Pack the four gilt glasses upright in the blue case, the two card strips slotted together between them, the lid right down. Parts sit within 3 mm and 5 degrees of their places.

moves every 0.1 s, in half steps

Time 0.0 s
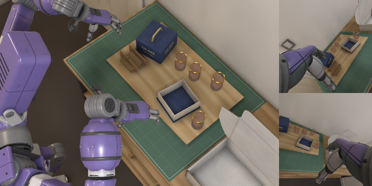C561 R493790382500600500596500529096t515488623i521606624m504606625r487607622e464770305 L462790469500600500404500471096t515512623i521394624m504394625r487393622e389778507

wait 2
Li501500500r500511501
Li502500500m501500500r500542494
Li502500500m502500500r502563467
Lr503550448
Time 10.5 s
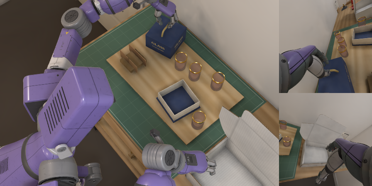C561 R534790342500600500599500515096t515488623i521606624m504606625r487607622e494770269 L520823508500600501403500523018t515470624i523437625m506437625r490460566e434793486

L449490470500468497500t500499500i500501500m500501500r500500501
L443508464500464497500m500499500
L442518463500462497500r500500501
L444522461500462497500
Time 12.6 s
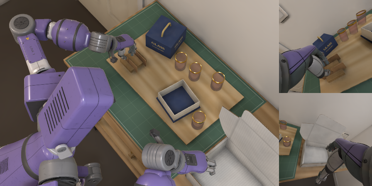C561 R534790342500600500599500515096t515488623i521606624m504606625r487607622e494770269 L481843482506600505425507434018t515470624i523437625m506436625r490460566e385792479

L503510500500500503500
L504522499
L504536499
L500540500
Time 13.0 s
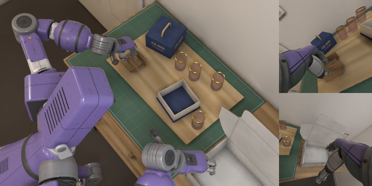C561 R534790342500600500599500515096t515488623i521606624m504606625r487607622e494770269 L482848482504600504425506434018t515470624i523437625m506436625r490460566e387792479

L500532500
L500520500
L500510500
hold
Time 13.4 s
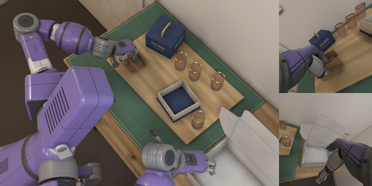C561 R534790342500600500599500515096t515488623i521606624m504606625r487607622e494770269 L482852482505600505425506434018t515470624i523437625m506436625r490460566e387792480

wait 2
Lt500496500i500505500m500505500
hold
Lt500496500i500505500m500505500
Lt500496500i500506500m500505500
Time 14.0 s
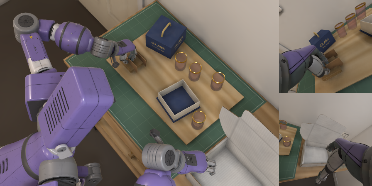C561 R534790342500600500599500515096t515488623i521606624m504606625r487607622e494770269 L482852482505600505425506434009t515466624i523442626m506441625r490460566e387792480

Li500505500m500505500
Lt500497500i500506500m500505500
Lt500496500m500505500
hold
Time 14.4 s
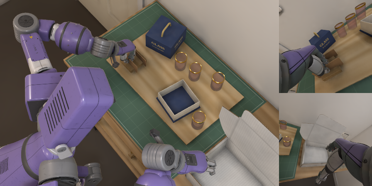C561 R534790342500600500599500515096t515488623i521606624m504606625r487607622e494770269 L482852482505600505425506434001t515463624i524448626m506447626r490460566e387792480

Lt500495498i499503498m500502498r500500499
Lt501489496i498506497m499504497r500500497
Lt502483493i498508496m499507495
Lt502484494m499507496r500500497
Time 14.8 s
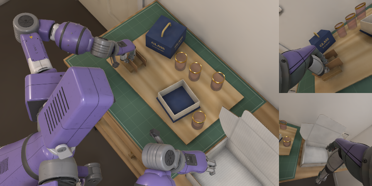C561 R534790342500600500599500515096t515488623i521606624m504606625r487607622e494770269 L482852482505600505425506434000t515461624i523449625m506448625r490460564e387792480

L500492500i498508497r500500497
L500478500r500500497
L505460494m500507497r500500497
L516442484500498500500e517508507
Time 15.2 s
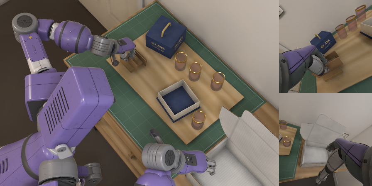C561 R534790342500600500599500515096t515488623i521606624m504606625r487607622e494770269 L482848482505600505425507434000t515461624i523448625m506448624r490460560e387792480

L536438467i498509497r500499497
L558448447500496500500
L572468432500494500500
L579478425500494500500r500499498
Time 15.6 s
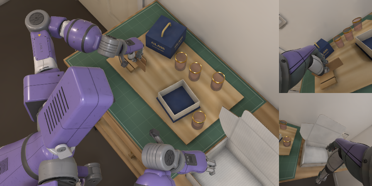C561 R534790342500600500599500515096t515488623i521606624m504606625r487607622e494770269 L492837472505600505427507432000t515461624i523449626m507448625r490459558e403794485

L582484422500494500500
L582488422500494500500
L583488420500496500500r500499499e646500488
L581488421501496502500e639498475
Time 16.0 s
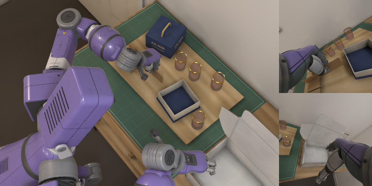C561 R534790342500600500599500515096t515488623i521606624m504606625r487607622e494770269 L509834456504600505430506429000t515461624i523449626m507448625r490458556e433795486

L581486424500496500500e633496460
L579490425500494500500e620498455
L573494429e603498452
L561502440502496499500e583500454
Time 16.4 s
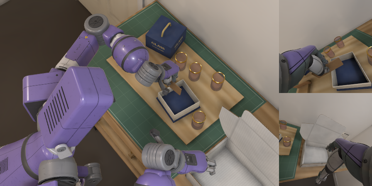C561 R534790342500600500599500515096t515488623i521606624m504606625r487607622e494770269 L526832441503600505432506427000t515461624i523449626m507448625r490457555e458794477

L547510455
L529522472
L515528487500500500500
L507524495
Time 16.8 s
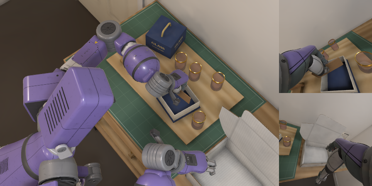C561 R534790342500600500599500515096t515488623i521606624m504606625r487607622e494770269 L533836434503600506433507426000t515461624i523449626m507448625r490457555e467796471

L502514499
hold
hold
hold
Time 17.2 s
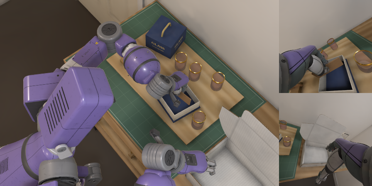C561 R534790342500600500599500515096t515488623i521606624m504606625r487607622e494770269 L533838434504600506433507426000t515461624i523449626m507448625r490457555e467797471

L498502501499498496500
L500506503499498491500
L501514502
L500520500500504497500
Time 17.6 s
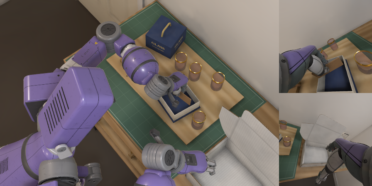C561 R534790342500600500599500515096t515488623i521606624m504606625r487607622e494770269 L533840434508600505434509425000t515461624i523449626m507448625r490457555e466798472

L500520500500516500500
L500516500500530500500
L498514501500536500500
L498518501500536500500
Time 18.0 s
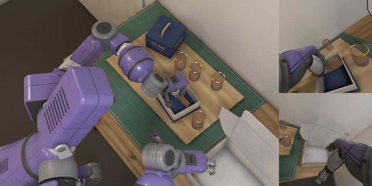C561 R534790342500600500599500515096t515488623i521606624m504606625r487607622e494770269 L533843434508600504420509440000t515461624i523449626m507448625r490457555e462799475

L500530500499522498500e474502516
L500538500499510498500e487506506
L500536500
L500530500
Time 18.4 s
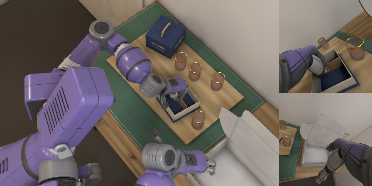C561 R534790342500600500599500515096t515488623i521606624m504606625r487607622e494770269 L533850434509600503416509446000t515461624i523449626m507448625r490457555e458801477

L500520500
L500510500
L500504500
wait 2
Lt501492497i499504498m499503498
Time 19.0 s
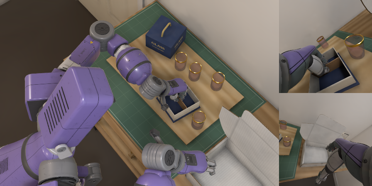C561 R534790342500600500599500515096t515488623i521606624m504606625r487607622e494770269 L533852434509600503416509446000t515461624i523449626m507448625r490457555e458802477

Lt500501500i500501500m500501500
Li500499500m500499500
Lt500501500i500498500m500498500
Lt500501500i500495501m500497500
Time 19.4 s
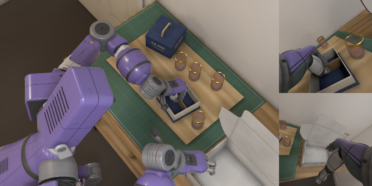C561 R534790342500600500599500515096t515488623i521606624m504606625r487607622e494770269 L533852434509600503416509446001t515464624i523449626m506447625r490457555e458802477

Lt500502500i500495500m500497500
Lt500507500i501486500m500492500r500501504
Li501487500r500501505
Lt500504500i501489500r500501506
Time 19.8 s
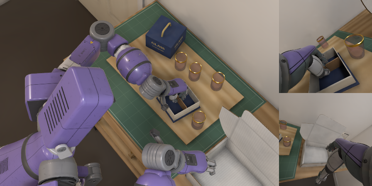C561 R534790342500600500599500515096t515488623i521606624m504606625r487607622e494770269 L533852434509600503416509446015t515470624i523439626m506440625r490458559e458802477

Lt500499500i500498499r500501506
Li500502499r500501505
hold
Lr500501502
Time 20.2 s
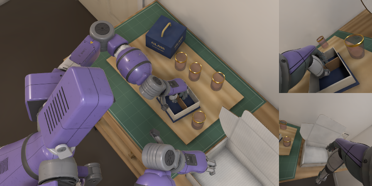C561 R534790342500600500599500515096t515488623i521606624m504606625r487607622e494770269 L533852434509600503416509446016t515469624i523437625m506438625r490459565e458802477

hold
Lr500500501
hold
L500492500t500501500i500499500m500499500
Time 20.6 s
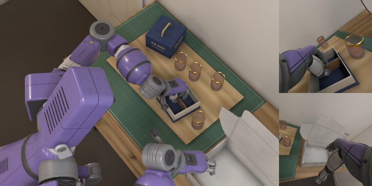C561 R534790342500600500599500515096t515488623i521606624m504606625r487607622e494770269 L533852434509600503416509446016t515469624i523438625m506438625r490460566e458802477

L500478500
L500456500
L500436500
L492432513
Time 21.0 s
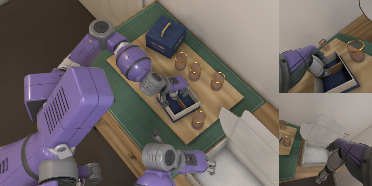C561 R534790342500600500599500515096t515488623i521606624m504606625r487607622e494770269 L533844434509600503416509446018t515470624i523437625m506437625r490460566e458800477

L475444534501498502500
L455464561500496503500
L440484579500494503500
L433496589501494502500
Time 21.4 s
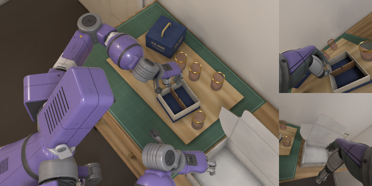C561 R534790342500600500599500515096t515488623i521606624m504606625r487607622e494770269 L525836445508600503418509444018t515470624i523437625m506437625r490460566e446796483

L432500592501494502500
L431500593501494502500
L432500592500494503500
L432500592500492503500
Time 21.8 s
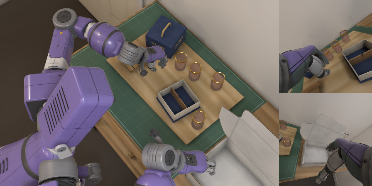C561 R534790342500600500599500515096t515488623i521606624m504606625r487607622e494770269 L510836464507600504420508441018t515470624i523437625m506437625r490460566e422795487

L432498592500492500500
L432500592500494500500e396494488
L435500588501494502500e410502483
L440504581500494503500
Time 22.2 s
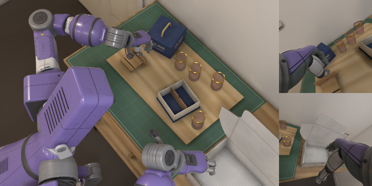C561 R534790342500600500599500515096t515488623i521606624m504606625r487607622e494770269 L496836483506600504423507437018t515470624i523437625m506437625r490460566e401794484

L447508571501494502500
L461520552501496502500
L475530534
L489532515500498500500
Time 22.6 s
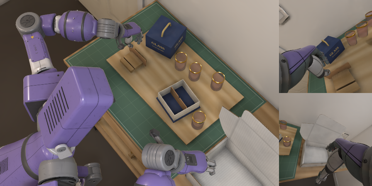C561 R534790342500600500599500515096t515488623i521606624m504606625r487607622e494770269 L488840494505600504424507435018t515470624i523437625m506437625r490460566e391793481

L496524505
L500516500
hold
hold
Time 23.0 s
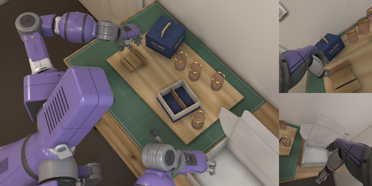C561 R534790342500600500599500515096t515488623i521606624m504606625r487607622e494770269 L487843495505600505425507434018t515470624i523437625m506437625r490460566e390793481

hold
hold
hold
hold
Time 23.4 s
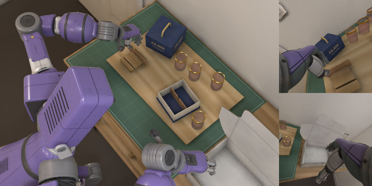C561 R534790342500600500599500515096t515488623i521606624m504606625r487607622e494770269 L487843495505600505425507434018t515470624i523437625m506437625r490460566e390793481

hold
hold
hold
hold
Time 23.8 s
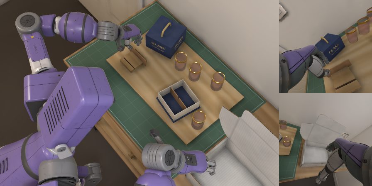C561 R534790342500600500599500515096t515488623i521606624m504606625r487607622e494770269 L487843495505600505425507434018t515470624i523437625m506437625r490460566e390793481

L498510501
L497522500
L497536500
L500540500
